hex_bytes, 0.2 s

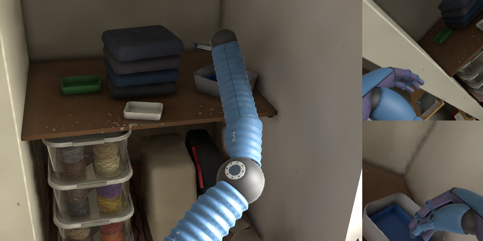R 153 616 1551, -6 92 39, 42 -33 84, 0, tips 14 38 143, 23 45 142, 6 46 142, -10 44 137. L -483 452 1017, 0 100 0, 24 0 -97, 116, tips 15 27 139, 23 -111 142, 6 -111 142, -10 -112 137. Camera 718, 1 47 88, 100 -2 0

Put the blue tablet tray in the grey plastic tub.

8A380391188F80A659FFF8017B280D81282581A80180D80D800800800807800801800800800000800800800800800800800800800800800800
